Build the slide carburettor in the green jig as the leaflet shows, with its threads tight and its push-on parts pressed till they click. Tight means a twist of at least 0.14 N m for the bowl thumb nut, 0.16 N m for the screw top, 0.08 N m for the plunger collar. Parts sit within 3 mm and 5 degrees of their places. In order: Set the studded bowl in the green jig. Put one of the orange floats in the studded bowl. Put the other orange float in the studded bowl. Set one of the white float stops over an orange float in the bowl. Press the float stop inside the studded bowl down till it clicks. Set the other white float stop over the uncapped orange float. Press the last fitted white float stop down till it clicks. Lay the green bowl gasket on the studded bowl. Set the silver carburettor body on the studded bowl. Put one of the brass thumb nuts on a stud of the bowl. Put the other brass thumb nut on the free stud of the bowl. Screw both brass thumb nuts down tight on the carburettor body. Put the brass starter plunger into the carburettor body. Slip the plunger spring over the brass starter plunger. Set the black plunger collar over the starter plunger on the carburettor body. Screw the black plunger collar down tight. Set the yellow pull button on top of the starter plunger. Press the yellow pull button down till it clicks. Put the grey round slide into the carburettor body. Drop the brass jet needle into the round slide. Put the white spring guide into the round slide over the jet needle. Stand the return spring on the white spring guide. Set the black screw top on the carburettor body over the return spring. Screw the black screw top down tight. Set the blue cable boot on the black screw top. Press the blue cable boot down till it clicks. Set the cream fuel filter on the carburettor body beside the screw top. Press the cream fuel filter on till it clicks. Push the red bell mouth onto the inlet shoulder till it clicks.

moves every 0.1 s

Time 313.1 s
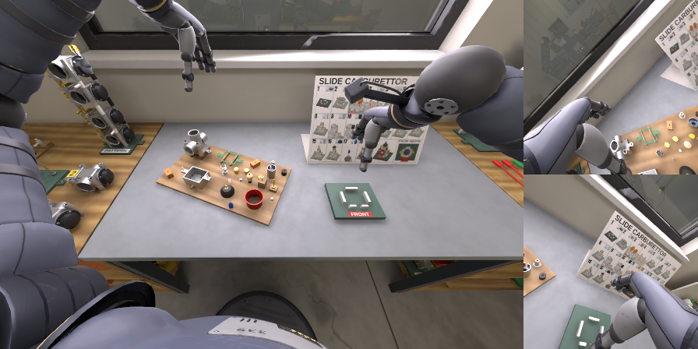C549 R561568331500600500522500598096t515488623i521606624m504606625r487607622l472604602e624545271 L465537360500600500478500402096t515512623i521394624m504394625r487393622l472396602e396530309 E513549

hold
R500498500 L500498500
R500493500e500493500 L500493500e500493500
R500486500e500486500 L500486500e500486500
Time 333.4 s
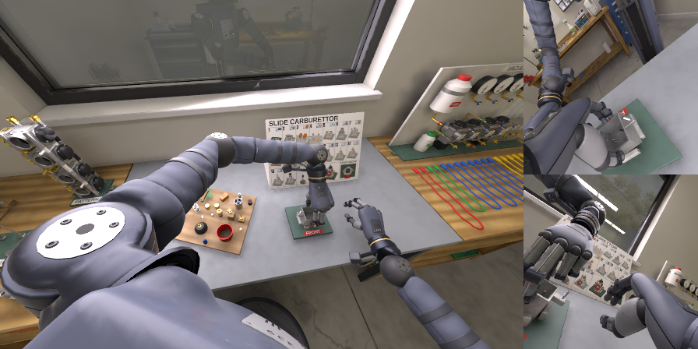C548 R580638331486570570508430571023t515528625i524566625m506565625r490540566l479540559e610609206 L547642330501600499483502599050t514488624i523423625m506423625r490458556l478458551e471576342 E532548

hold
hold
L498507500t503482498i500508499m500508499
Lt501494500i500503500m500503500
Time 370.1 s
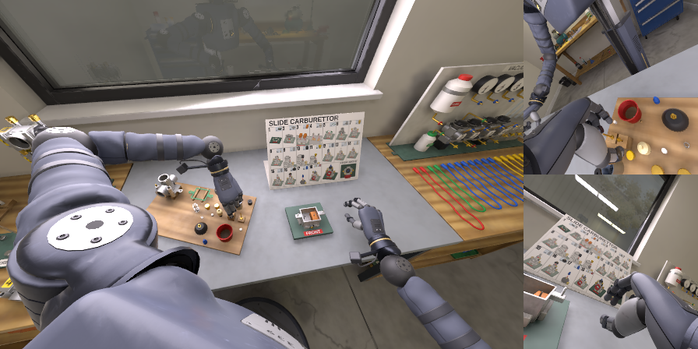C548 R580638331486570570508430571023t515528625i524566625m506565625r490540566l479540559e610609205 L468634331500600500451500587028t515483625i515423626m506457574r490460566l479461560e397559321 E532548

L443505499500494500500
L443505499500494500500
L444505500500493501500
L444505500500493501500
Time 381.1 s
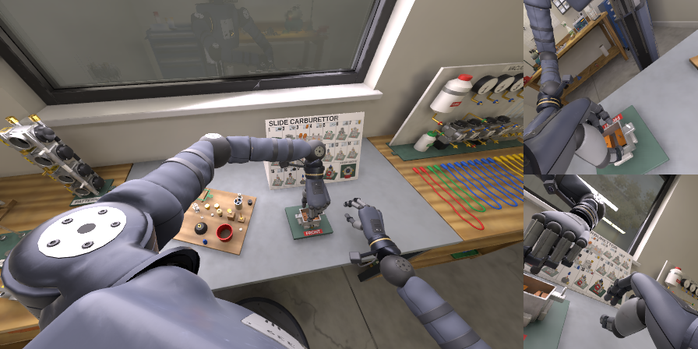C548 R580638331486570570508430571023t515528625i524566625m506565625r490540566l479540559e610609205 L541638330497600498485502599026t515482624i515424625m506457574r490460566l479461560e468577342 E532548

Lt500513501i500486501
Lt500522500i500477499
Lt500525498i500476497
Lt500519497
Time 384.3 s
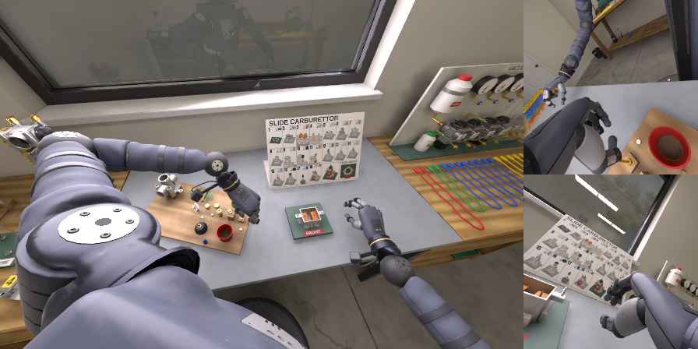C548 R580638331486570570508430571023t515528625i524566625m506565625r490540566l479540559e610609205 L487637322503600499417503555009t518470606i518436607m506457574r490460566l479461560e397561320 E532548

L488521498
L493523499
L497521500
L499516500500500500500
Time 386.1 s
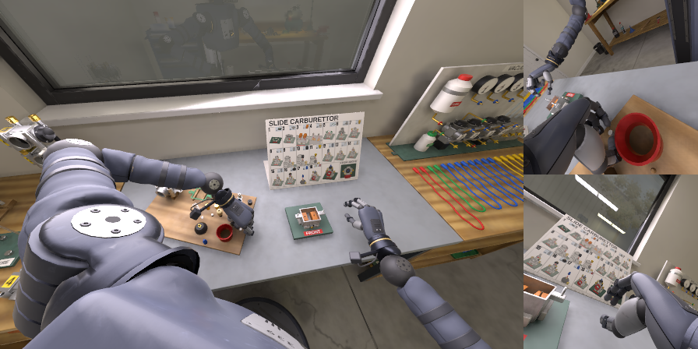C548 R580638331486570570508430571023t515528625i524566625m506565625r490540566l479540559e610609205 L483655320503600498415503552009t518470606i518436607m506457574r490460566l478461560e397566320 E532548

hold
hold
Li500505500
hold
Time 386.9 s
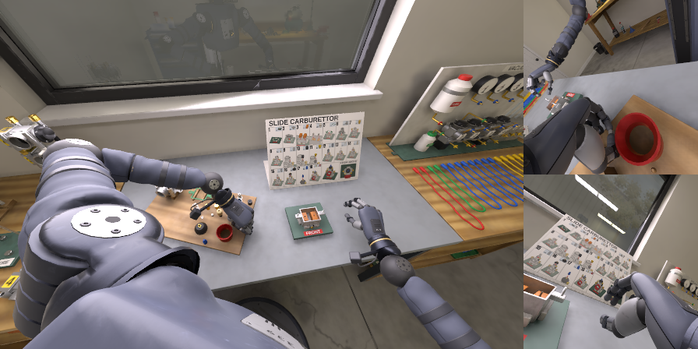C548 R580638331486570570508430571023t515528625i524566625m506565625r490540566l479540559e610609205 L483654320503600499415503552000t517465607i519445608m506457574r490460566l479461560e397565320 E532548

Lt500497498i500503498l501500497
Lt500497499m500500497r500500497
Lm500500497r500499497l500500498
Li500502499l500499498
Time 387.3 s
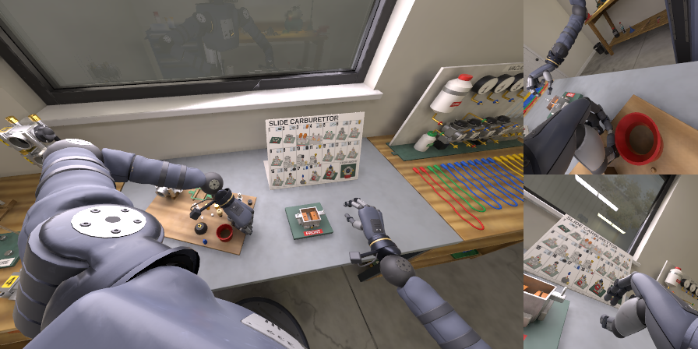C548 R580638331486570570508430571023t515528625i524566625m506565625r490540566l479540559e610609205 L483654320503600499415503552000t517465606i519445608m507457571r490460563l479461557e397565320 E532548

Lm500500498
Lt501497499
L500495500
L500486500
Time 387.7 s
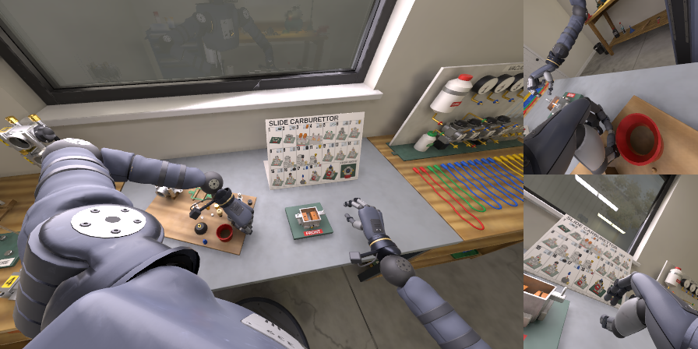C548 R580638331486570570508430571023t515528625i524566625m506565625r490540566l479540559e610609205 L483653320503600498415503552000t518465606i519445608m507457569r490459561l479460555e397565320 E532548

L505477501
L514472501500501500500e503494504
L523474503500506500500e511499512
L531482505499513500500
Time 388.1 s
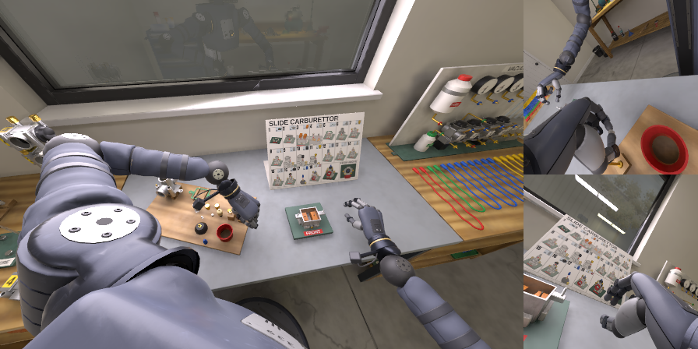C548 R580638331486570570508430571023t515528625i524566625m506565625r490540566l479540559e610609206 L489643321503600499418503557000t518465606i519445608m507457569r490459561l479460555e398563322 E532548

L539489506499517500500
L547491507500519500500
L551490508500519500500
L553490508500520500500
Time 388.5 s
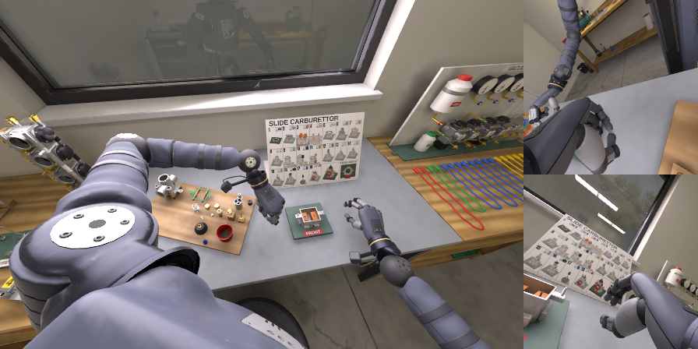C548 R580638331486570570508430571023t515528625i524566625m506565625r490540566l479540559e610609205 L509639324502600497437504578000t518465606i519445608m507457569r490459561l479460555e417571334 E532548

L553490508501520500500
L553490508501519500500e565507519
L553490508500519500500e567503514
L553490507500519500500e570500509
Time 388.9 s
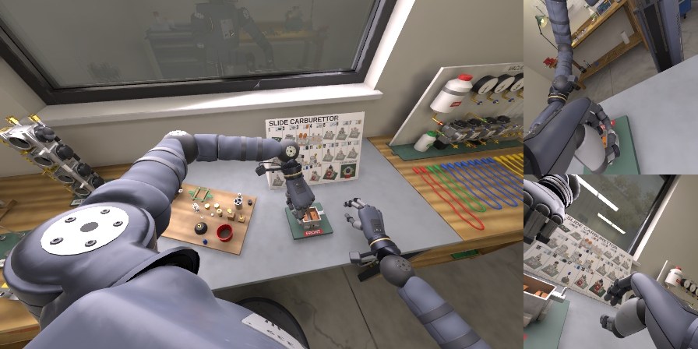C548 R580638331486570570508430571023t515528625i524566625m506565625r490540566l479540559e610609205 L532634328501600496462504592000t518465606i519445608m507457569r490459561l479460555e445575342 E532548

L549491507500519500500e567497503
L541494506501519500500
L532503505501514500500
L523516503501507500500
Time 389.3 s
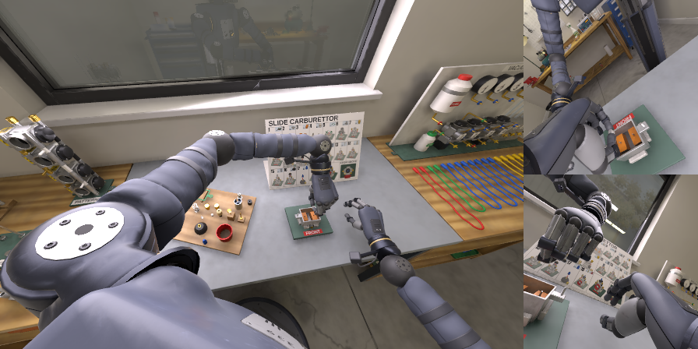C548 R580638331486570570508430571023t515528625i524566625m506565625r490540566l479540559e609609205 L548634330500600497485503599000t518465606i519445608m507457569r490459561l479460555e471575342 E532548

L514522502
L506521501500500499500
L501514501
hold
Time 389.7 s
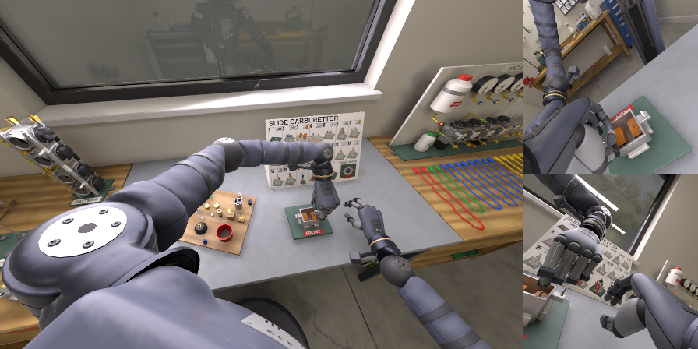C548 R580638331486570570508430571023t515528625i524566625m506565625r490540566l479540559e610609205 L551641330501600496485504599000t518465606i519445608m507457569r490459561l479460555e477579339 E532548

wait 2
L500500500
hold
L500502500
L499504500
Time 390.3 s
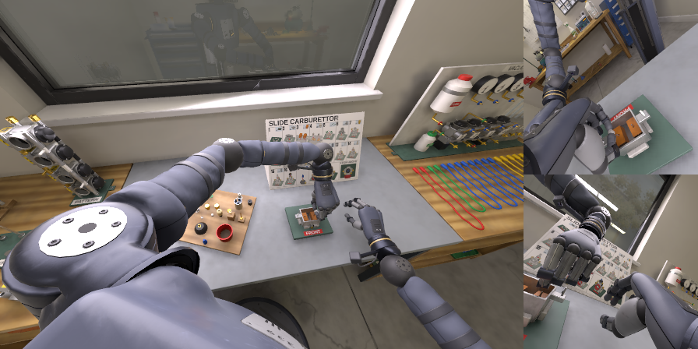C548 R580638331486570570508430571023t515528625i524566625m506565625r490540566l479540559e610609205 L551642331501600497485503599000t518465606i519445608m507457569r490459561l479460555e477579339 E532548

L499505500501500500500
L499505500
L500506499
L500506500
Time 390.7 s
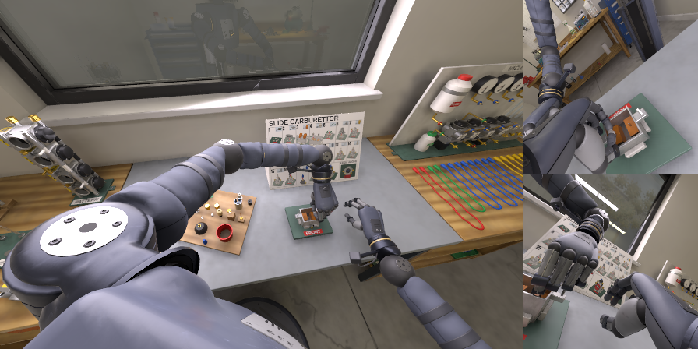C548 R580638331486570570508430571023t515528625i524566625m506565625r490540566l479540559e610609205 L551644330501600498485503599000t518465606i519445608m507457569r490459561l479460555e476580339 E532548

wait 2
Lt500498499
Lt500499500i500501500
Lt500501500i500499500
Lt500502500i500498500
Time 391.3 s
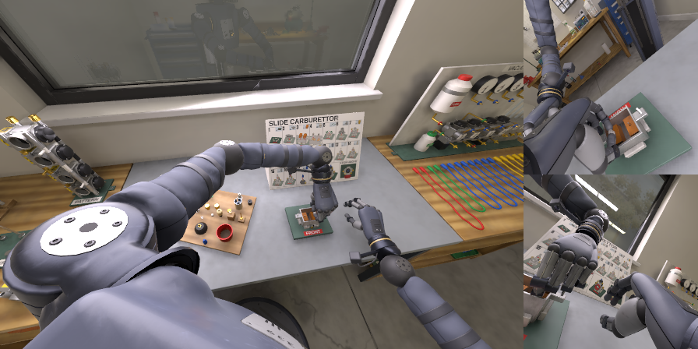C548 R580638331486570570508430571023t515528625i524566625m506565625r490540566l479540559e610609205 L551644331501600497485503599000t518466606i519444608m507457569r490459561l479460555e477580339 E532548

L500501500t500504501i499496500
Lt500504500i499496500
Lt500504501i499496500
Lt500504500
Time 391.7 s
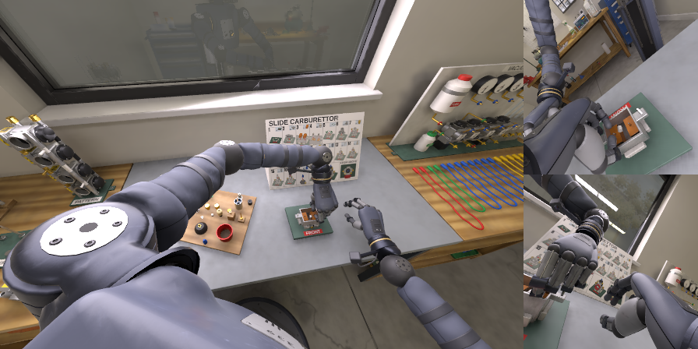C548 R580638331486570570508430571023t515528625i524566625m506565625r490540566l479540559e610609206 L551644331501600498485502599005t518469606i518440607m507457569r490459561l479460555e477580339 E532548

hold
Lt500504500i500499500
Lt500503501
L500498501
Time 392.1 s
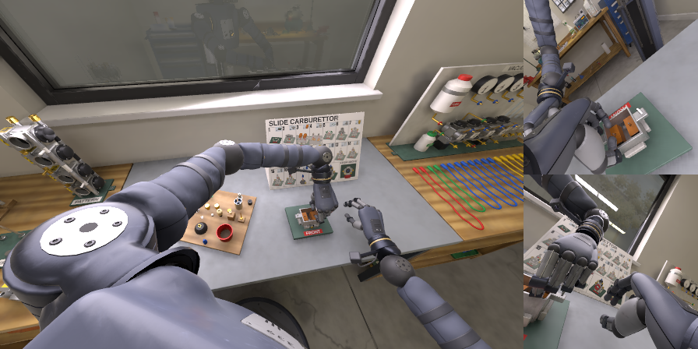C548 R580638331486570570508430571023t515528625i524566625m506565625r490540566l479540559e610609206 L551644330501600498485502599008t518471605i518439607m507457569r490459561l479460555e477580339 E532548

L500496501i500499500m500500505r500501505l500501504
L500494501498500500500t500496499i501504498m500500504r500501503l500501503
L500494500497500500500t501490497i502508496m500499500r500499500l500501500
Lt500498501i500498501m500500502r500500502l500500501
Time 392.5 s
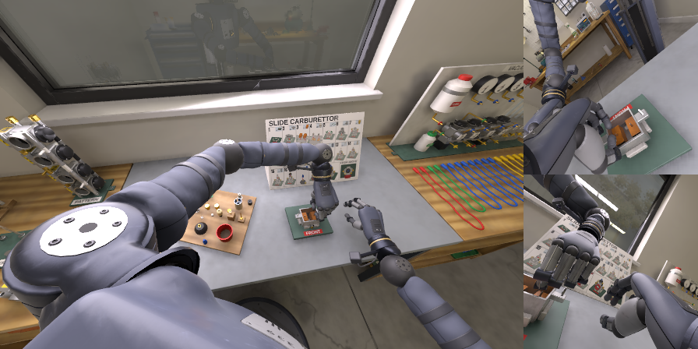C548 R580638331486570570508430571023t515528625i524566625m506565625r490540566l479540559e610609205 L551642331501600495485505599001t518466604i520444605m507456571r490459563l479461557e477580339 E532548

Lt500501501i499495502r500500502
Lt499503502
hold
Lt500497500i500504500
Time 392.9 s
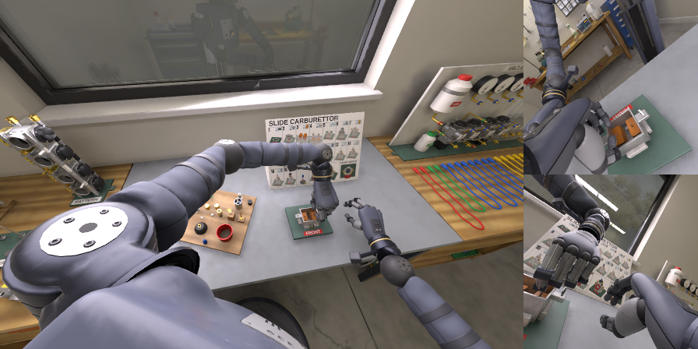C548 R580638331486570570508430571023t515528625i524566625m506565625r490540566l479540559e610609205 L551642331501600495485505599006t517469606i518438608m507457574r490460566l478461559e477580339 E532548

Lt500495500
Li500505500
Li501505500
Li501505500
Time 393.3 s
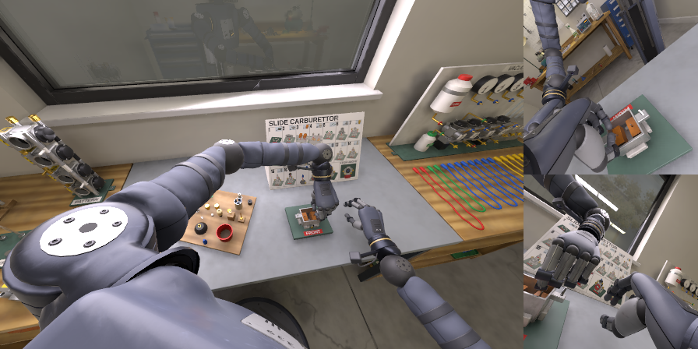C548 R580638331486570570508430571023t515528625i524566625m506565625r490540566l479540559e610609205 L551642331501600495485505599000t518464606i519444608m507457574r490460566l478461559e477580339 E532548

Lt500499500i501505500
Lt500498500i500504500
Lt500497500
Lt500496500
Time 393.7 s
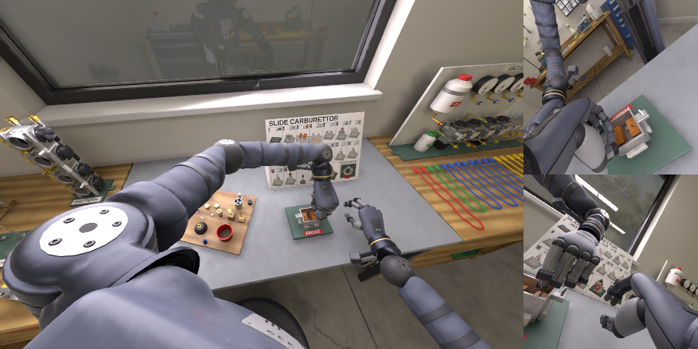C548 R580638331486570570508430571023t515528625i524566625m506565625r490540566l479540559e610609205 L551642331501600495485505599000t518462606i519448608m507457574r490460566l478461559e477580339 E532548

Lt500496500
Lt500498500
Lt500498498i500503498m500500499r500500499
Li501504498m500500497r500500497l501500498
L500499500
L500496500m500500497r500500497l500500497
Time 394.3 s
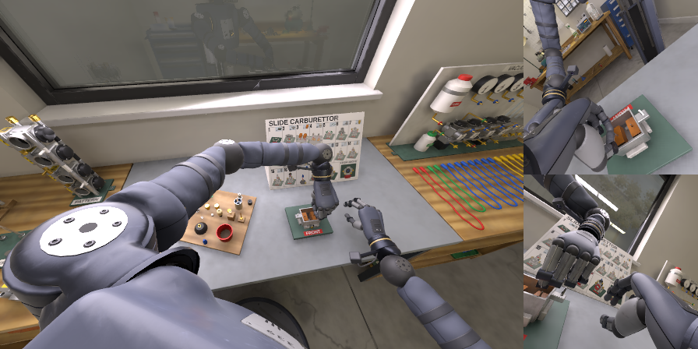C548 R580638331486570570508430571023t515528625i524566625m506565625r490540566l479540559e610609205 L551642331501600495485505599000t517460606i519449608m507457572r490460564l479461558e477580339 E532548

L500493500m500500497r500499498
L500491500r500499498l500499498
L500490500m500499498
hold
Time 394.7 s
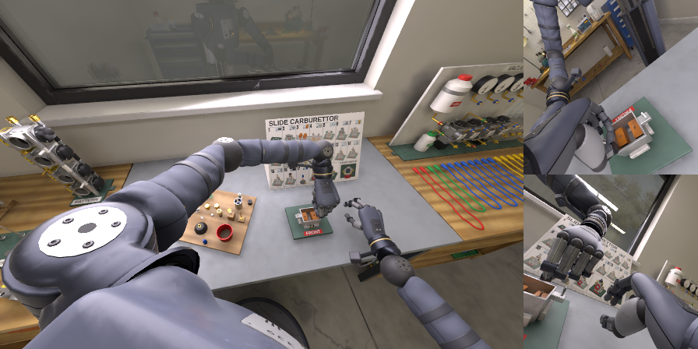C548 R580638331486570570508430571023t515528625i524566625m506565625r490540566l479540559e610609205 L551639331501600495485505599000t517461606i520449608m507457569r490459561l479460555e476578339 E532548

hold
Li500502499
hold
Lt500499499i500501499
Lt500502503i499497505
Lt500515514i496479517m500500502
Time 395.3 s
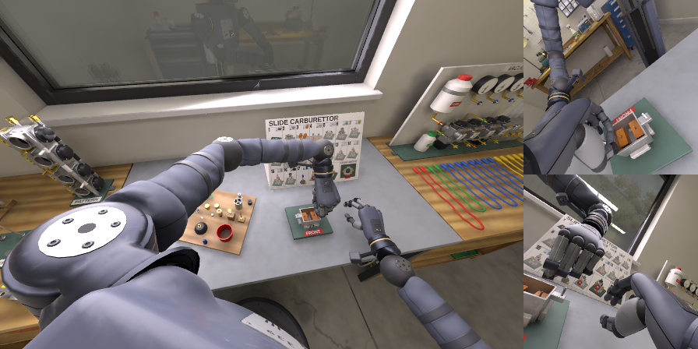C548 R580638331486570570508430571023t515528625i524566625m506565625r490540566l479540559e610609205 L551638331501600495485505599000t517461606i519449609m507456568r490459561l479460555e476578339 E532548

Lt499534519i495458518r500500502l500501501
Lt498544513i496454509m499499503r500501503l500500502
Lt499533504i500469500m499500505r500501505l500500502
Lt499518499r500501503l500500502
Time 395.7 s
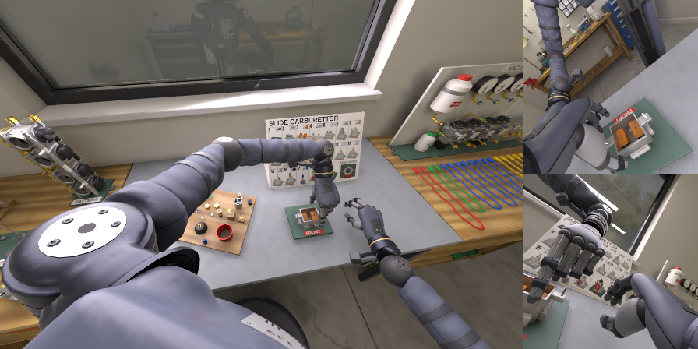C548 R580638331486570570508430571023t515528625i524566625m506565625r490540566l479540559e610609205 L551638331501600495485505599053t516498625i514404626m506456571r490459563l478460557e476578339 E532548

Lt499508499i501494499l500500502
Lt499505499
Li500498499l500500501
Ll501501501
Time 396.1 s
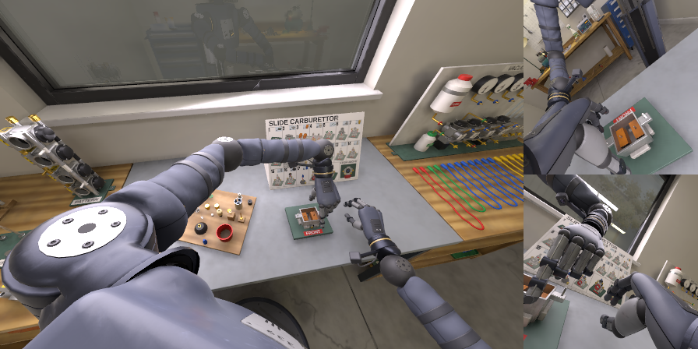C548 R580638331486570570508430571023t515528625i524566625m506565625r490540566l479540559e610609205 L551638331501600495485505599070t515511623i515397625m506456575r490460566l478460559e476578339 E532548

L500498500
L500492500e500492503
L500485501
L498479507
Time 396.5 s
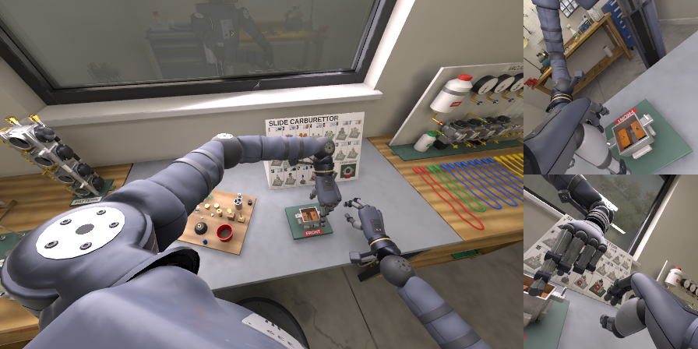C548 R580638331486570570508430571023t515528625i524566625m506565625r490540566l479540559e610609205 L551635331501600495485505599070t515512623i515399625m506456575r491460566l479461559e476575340 E532548

L495478515502500500500
L491485528506500501500
L487496538508500502500
L486502543509500502500
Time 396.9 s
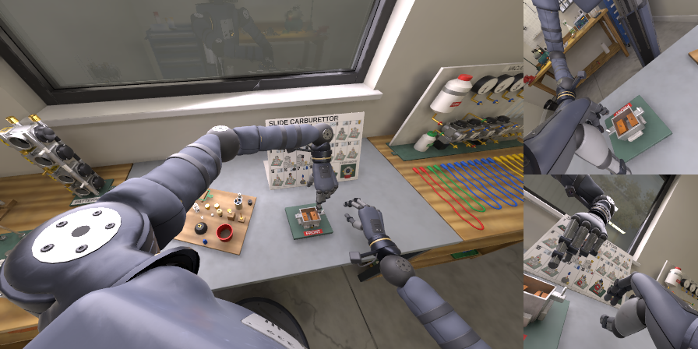C548 R580638331486570570508430571023t515528625i524566625m506565625r490540566l479540559e610609205 L547629342500600502485498599070t515512623i515399625m506456575r491460566l479461559e474571342 E532548

L487503542509501501500
L489502537508501501500
L490502531507500501500
L492502523506500501500e500494501
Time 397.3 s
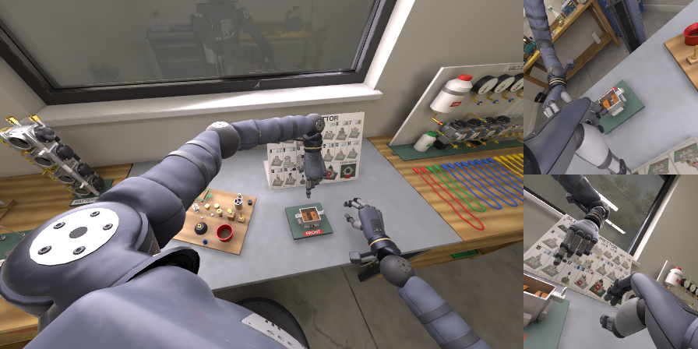C548 R580638331486570570508430571023t515528625i524566625m506565625r490540566l479540559e610609205 L543630357498599512486488598070t515512623i515399625m506456575r491460566l479461559e475569343 E532548

L494502517504500501500e502494501
L497501509
hold
hold
hold
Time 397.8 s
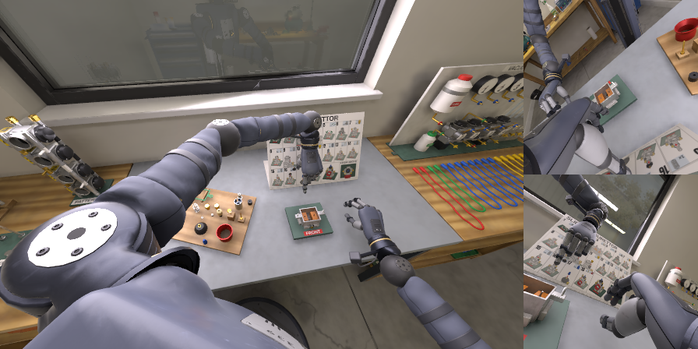C548 R580638331486570570508430571023t515528625i524566625m506565625r490540566l479540559e610609205 L541631363497599517486483598070t515512623i515399625m506456575r491460566l479461559e475567343 E532548

hold
Rt501499500i500502501
Rt500490502i499512503m500492494
Rt500476502i497526502m499481477
Rt500466499i495533498m500480461
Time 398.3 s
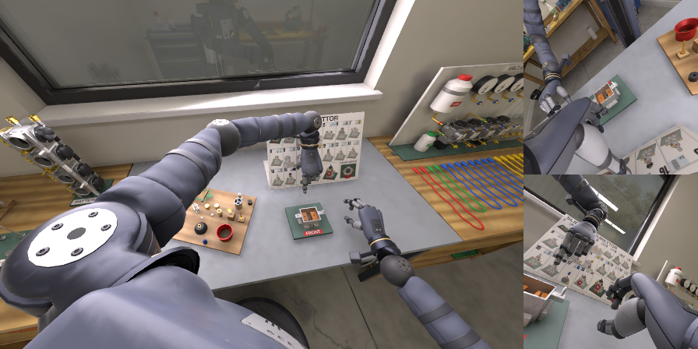C548 R580638331486570570508430571034t515518626i523579628m506556617r490540566l479540559e610609205 L541631363497599517486483597070t515512623i515399625m506456575r491460566l479461559e475567343 E532548

Rt500470497i492527496m500487462
Rm501496475
Rt500492498
Rm500500495
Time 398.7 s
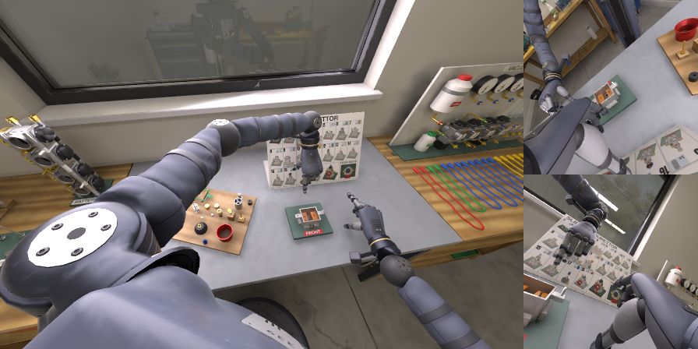C548 R580638331486570570508430571071t515489623i515605624m506543578r490540566l479540559e610609205 L541631363497599517486483597070t515512623i515399625m506456575r491460566l479461559e475567343 E532548

Rm500501496
hold
R500496500
R500488500
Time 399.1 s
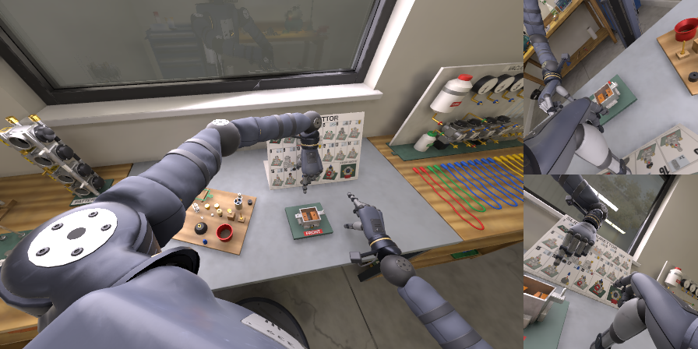C548 R580637331486570570508430571072t515488623i515605624m506544574r490540566l479540559e610609205 L541631363497599517486483597070t515512623i515399625m506456575r491460566l479461559e475567343 E532548

R498483501499500500500
R495483504498500499500
R493489506494499498500
R493496506489497497500
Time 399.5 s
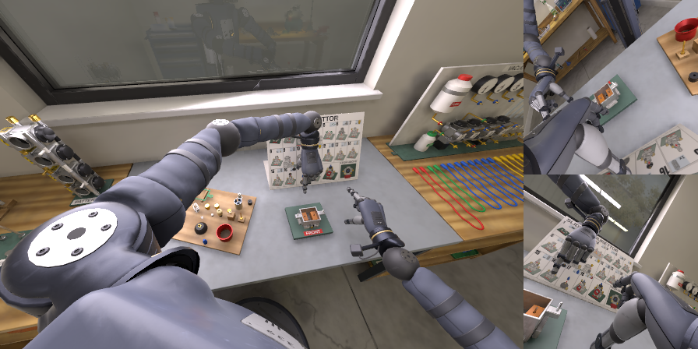C548 R577632333487574566506434575072t515488623i515605624m506544574r490540566l479540559e616601211 L541631363497599517486483597070t515512623i515399625m506456575r491460566l479461559e475567343 E532548

R493501507485497496500
R491505508484497496500
R489508509483496496500
R488509509483496495500
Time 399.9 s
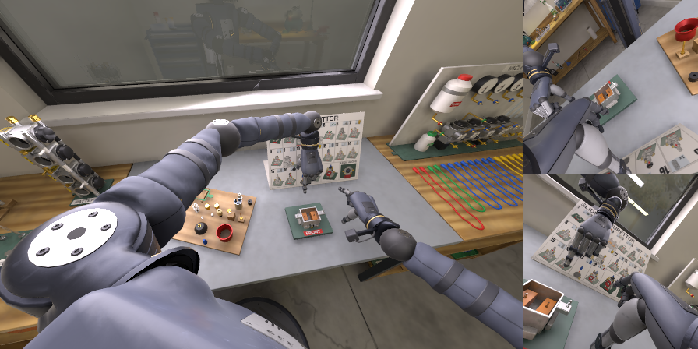C548 R574635336489588546498453589072t515488623i515605624m506544574r490540566l479540559e623586225 L541631363497599517486483597070t515512623i515399625m506456575r491460566l479461559e475567343 E532548

R488508510483496495500
R488508510482497495500
R489508510482497495500e491460544
R488509510483496496500e486462543
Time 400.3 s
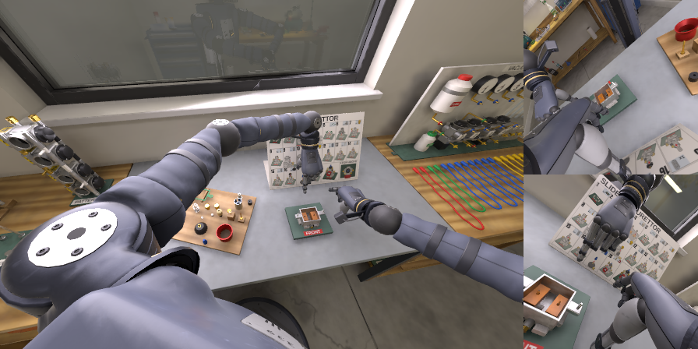C548 R570639338494597525491474596072t515488623i515605624m506544574r490540566l479540559e621570243 L541631363497599517486483597070t515512623i515399625m506456575r491460566l479461559e475567343 E532548

R489508509485497496500e483467538
R490507508486497496500
R492505506488498497500 L500499500
R493504505491499498500
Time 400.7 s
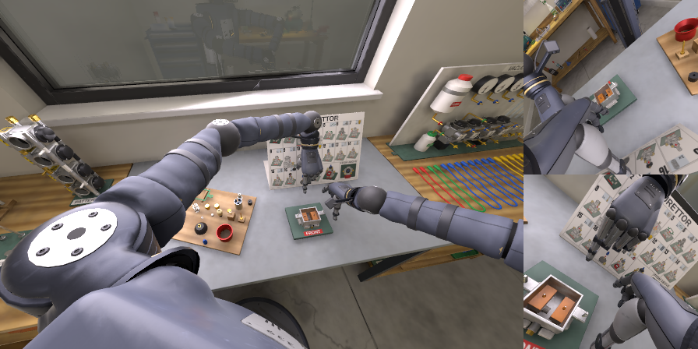C548 R566642341499600503486497599072t515488623i515605624m506544574r490540566l479540559e614558257 L541631363497599517486483597070t515512623i515399625m506456575r491460566l479461559e475567343 E532548

R495503503495499499500
hold
R500500500499500500500
hold
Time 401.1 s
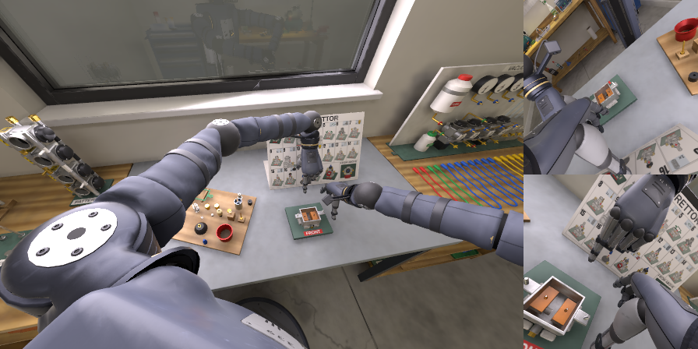C548 R565643342500600500486500599072t515488623i515605624m506544574r490540566l479540559e611557261 L541631363497599517486483597070t515512623i515399625m506456575r491460566l479461559e475567343 E532548

hold
hold
R500496500
R500491500
R500488500
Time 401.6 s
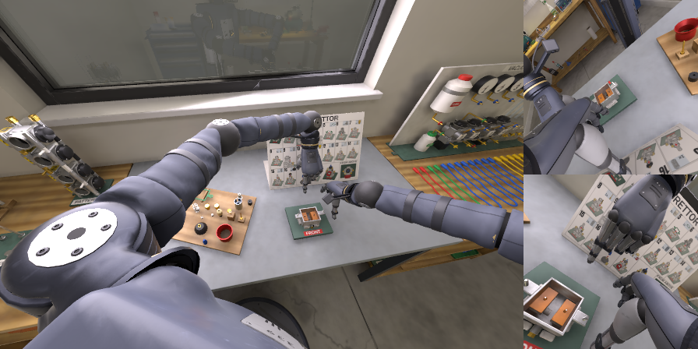C548 R565642342500600500485500599072t515488623i515605624m506544574r490540566l479540559e611555260 L541631363497599517486483598070t515512623i515399625m506456575r491460566l479461559e475567343 E532548

R500486498
R500480495
R502474489e508479491 Le500500500
R504477474496500501500
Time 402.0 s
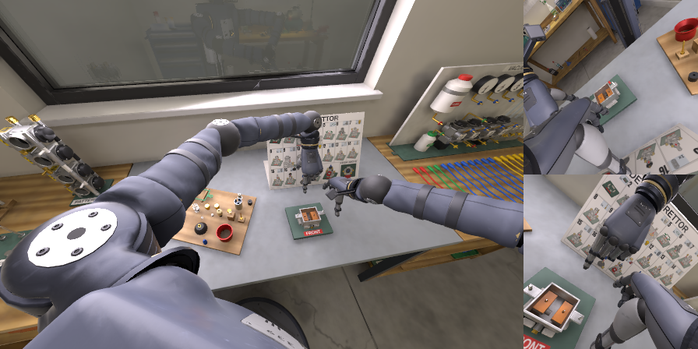C548 R565633340500600500486500599072t515488623i515605624m506544574r490540566l479540559e613550258 L541631363497599517486483598070t515512623i515399625m506456575r491460566l479461559e475567343 E532548

R506484460492500502500
R498489453490499503500
R486491453489499503500e509484485
R469493463489499503500e497489502
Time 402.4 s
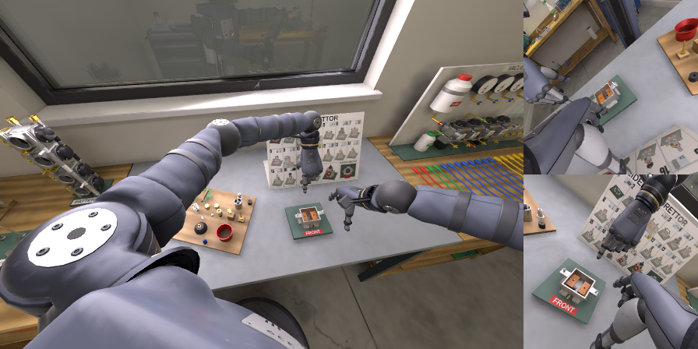C548 R564627321496599487485512598072t515488623i515605624m506544574r490540566l479540559e619542250 L541631363497599517486483597070t515512623i515399625m506456575r491460566l479461559e475567343 E532548

R458497475490499502500e489495515 L499500499
R462509484493499501500e485503520 L500502494499500501500
R474520490495500501500 L502504488498500503500
R488522494 L505506480497500504500
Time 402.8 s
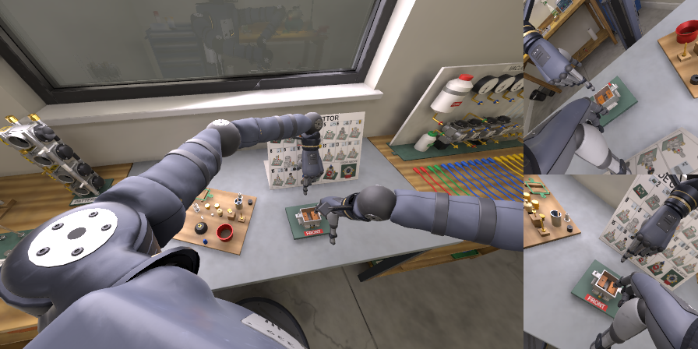C548 R551629313495597478484521596072t515488623i515605624m506544574r490540566l479540559e615543256 L541631361496599516486484598070t515512623i515399625m506456575r491460566l479461559e476568343 E532548

R497517498 L507506475497500505500
R500510499 L505507474497500505500
R500503500 L504507478497500503500
L502507484
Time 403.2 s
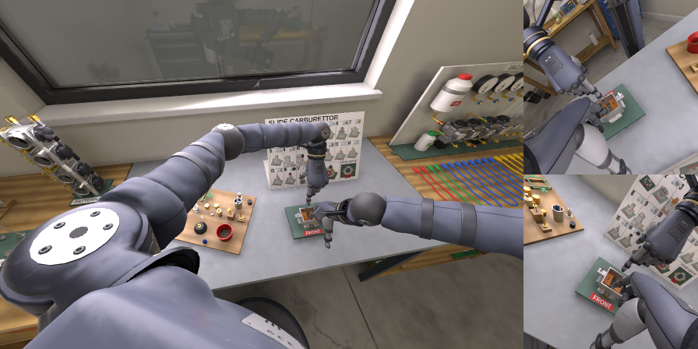C548 R548634312494597476484523596072t515488623i515605624m506544574r490540566l479540559e614546258 L543634350489599511487487598070t515512623i515399625m506456575r491460566l479461559e477570342 E532548

L501506489
L501503495
hold
hold
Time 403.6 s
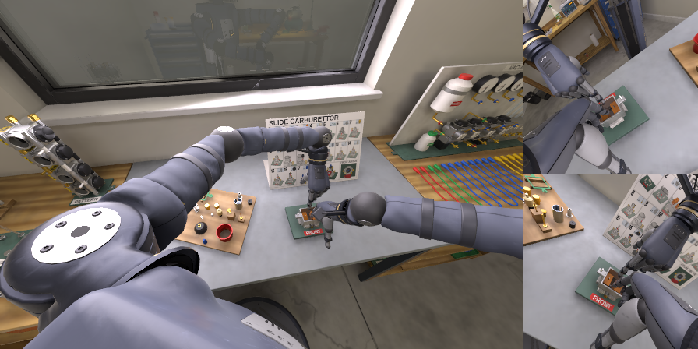C548 R548634312494597476484523596072t515488623i515605624m506544574r490540566l479540559e614546257 L543636347489599511487488598070t515512623i515399625m506456575r491460566l479461559e477571341 E532548

hold
R500503500 L500504499
R500507500 L500508498
R500509500 L500510498e503501499
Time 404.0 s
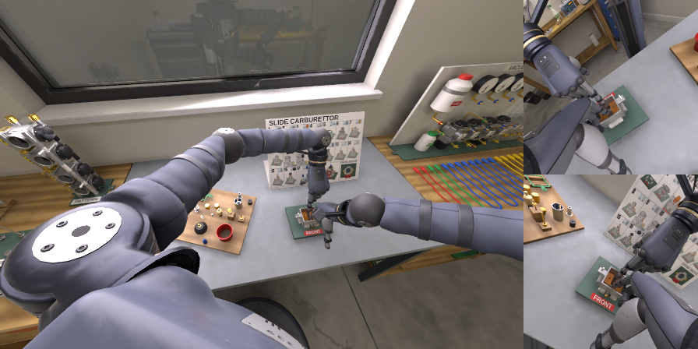C548 R549636312494597476484523596072t515488623i515605624m506544574r490540566l479540559e614547258 L543638347489599511487488598070t515512623i515399625m506456575r491460566l479461559e477572341 E532548

R500509500 L500510499
R500509500 L500510499
R499508500 L499511498
R499506501 L500508499
